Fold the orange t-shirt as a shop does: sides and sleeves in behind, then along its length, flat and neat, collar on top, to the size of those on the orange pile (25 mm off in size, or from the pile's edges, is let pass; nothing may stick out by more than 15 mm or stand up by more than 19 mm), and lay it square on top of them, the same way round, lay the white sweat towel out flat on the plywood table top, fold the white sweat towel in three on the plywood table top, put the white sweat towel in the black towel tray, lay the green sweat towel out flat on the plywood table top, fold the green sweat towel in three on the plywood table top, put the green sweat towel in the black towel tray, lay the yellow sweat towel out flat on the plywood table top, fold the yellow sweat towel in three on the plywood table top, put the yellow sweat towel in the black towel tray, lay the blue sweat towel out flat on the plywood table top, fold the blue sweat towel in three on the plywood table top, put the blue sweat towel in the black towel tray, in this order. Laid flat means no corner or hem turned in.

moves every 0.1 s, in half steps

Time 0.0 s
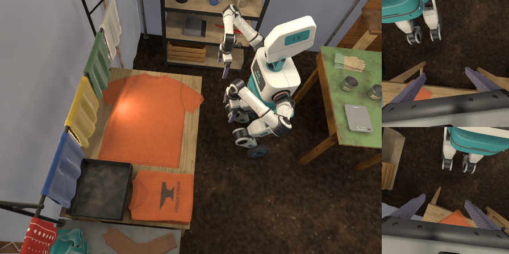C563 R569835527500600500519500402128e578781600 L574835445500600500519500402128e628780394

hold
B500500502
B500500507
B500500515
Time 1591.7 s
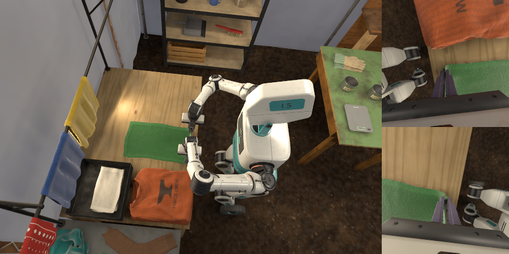C563 R520869429498600500600502492010e556824492 L516869378498600500400498508005e526762315

R491464504501500491500e474456504 L493466503499500492500
R491466506501500491500e476456505 L493466503499500492500
R491468506499500492500e481458506 L491468506501500491500
R491470506499500492500e485460506 L491470506501500491500
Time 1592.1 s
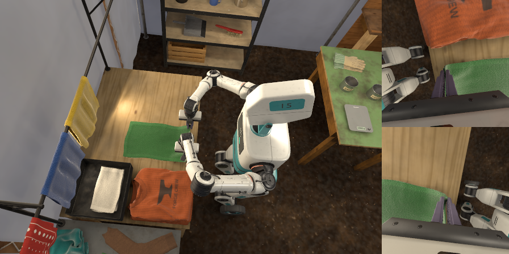C563 R518862430504600500600496492010e551815493 L514862379504600500400504508005e527761314

R493474505500500494500e489468504 L493476505499500492500
R495480504500500496500e490474502 L495480504
R496490501499500496500 L497490503499500498500
L499496503
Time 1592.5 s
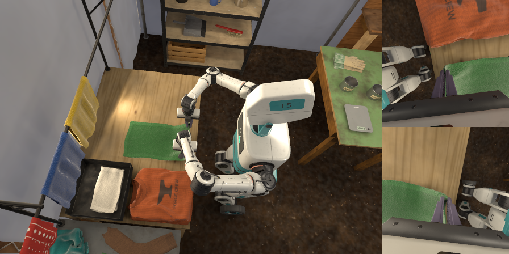C563 R517858431508600499599492492010e549809493 L513858380508600500401508507005e527761314

R500500500500500500500
hold
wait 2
L499502498
hold
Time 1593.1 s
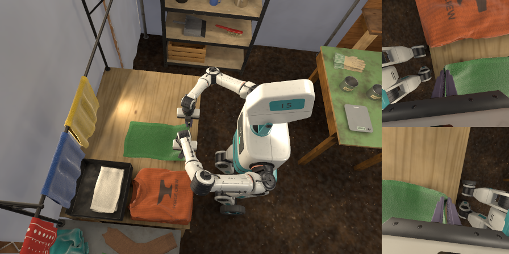C563 R517858431508600500599492492010e549809493 L513858380508600499401508508005e527761314

hold
hold
B504500500
B514500500
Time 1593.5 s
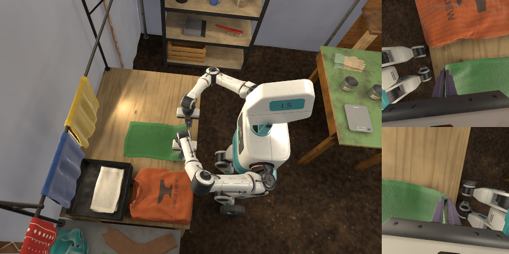C563 R516858431508600500599492493010e549809493 L512858380507600500401507508005e526761314

B529500499
B543500499
B553500499
B557500499
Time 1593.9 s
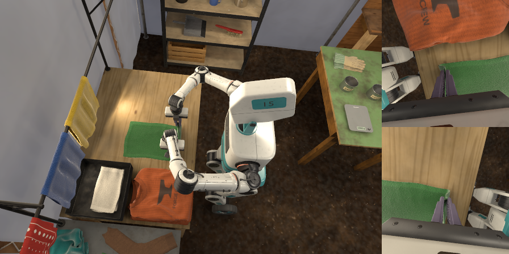C563 R496858432508600500599492492010e532809494 L492858381508600499401508508005e510761315

B557500499
L500500500 B553500499
B544500499
B532500500
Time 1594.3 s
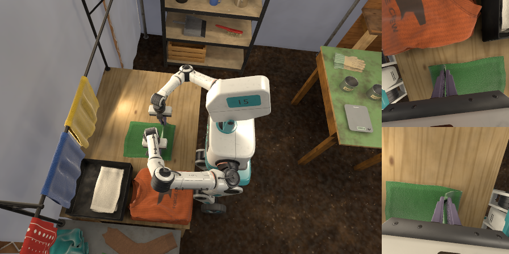C563 R475858433508600500599492492010e510809495 L470859383508600499401508508005e486761317

B517500500
hold
hold
hold
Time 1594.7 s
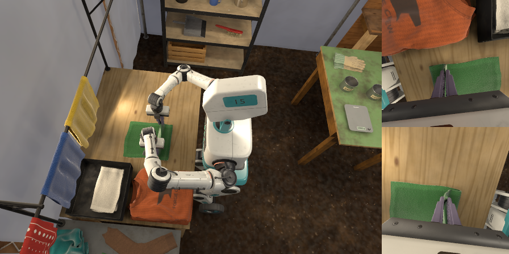C563 R473858433508600500599492492010e505809496 L468858383508600499401508508005e482761317

hold
hold
hold
hold
R498506501499500498500 L498506501499500498500
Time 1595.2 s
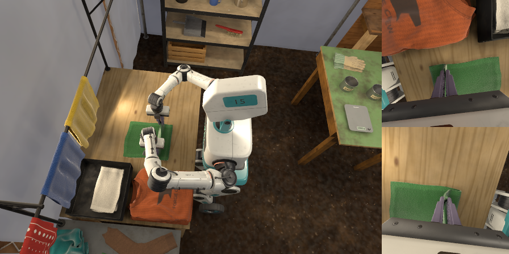C563 R473858433508600500599492492010e506809496 L468858383508600499401508508005e482761317

R494512502500500494500e499494503 L495510504500500494500
R493516505499500492500e496488500 L493514505499500492500
R491516506499500492500e496490500 L493518505501500491500
R491520506499500492500e495492498 L493520505501500491500
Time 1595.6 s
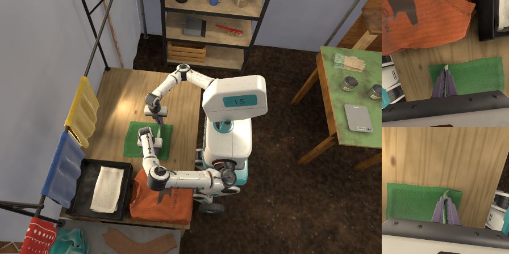C563 R471861434513599499599487492010e505808496 L467861384513599499401513508005e481765319

R491522504499498492500e493494494 L491520506498498490500
R491522506498498490500e493494494 L490520506498498490500
R491522506498500490500e493498492 L492524507500500489500
R491522506501500491500e492502490 L491524506500500489500
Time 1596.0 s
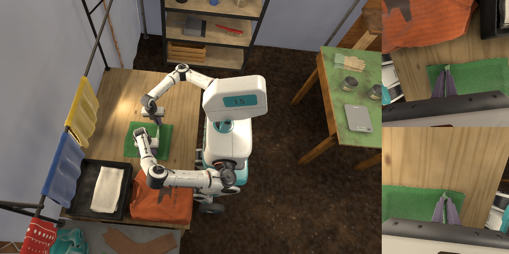C563 R469866435521598498598479493010e503807494 L465866385521598499402521507005e479771322

R491522506501500491500 L493522505499500492500
R491520506499500492500 L493520505500500494500
R493520505500500494500 L495520504500500494500
R494518502500500496500 L495516504500500494500
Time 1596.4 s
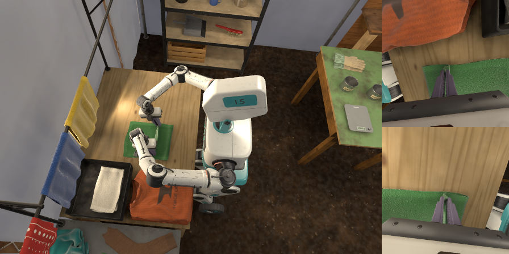C563 R468871436527596498596473493010e502808492 L464871386526596498404526507005e478777326

R496514501500500496500 L495514504500500494500
R498508501
hold
L500500500
